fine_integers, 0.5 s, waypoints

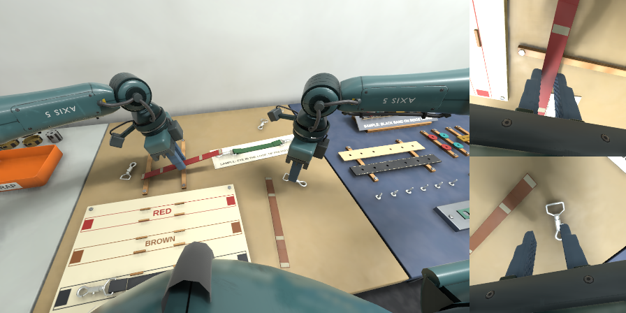R 409 -219 57, 0 0 -100, 79 -61 -1, 32. L 489 68 58, 0 -26 -97, 100 1 0, 18. Base. Camera 109 -13 445, 69 -12 -71, -16 -99 0
40863,-21901,5664,-28131,-13901,57,3224,48927,6803,5831,20695,20930,-2784,1788,0,0,0

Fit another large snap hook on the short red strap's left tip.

41780,-23259,4160,-28415,-13429,-55,3224,48946,6853,5834,20677,20959,-2773,40,-8,1,3
